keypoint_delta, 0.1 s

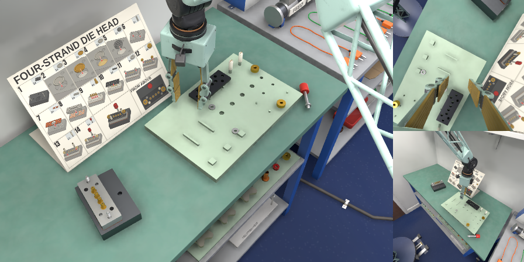R -19 937 848, -1 100 -1, -92 0 38, 66. Camera 1041, 0 79 61, 100 0 0

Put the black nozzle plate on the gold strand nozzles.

R529504548496499492508499516
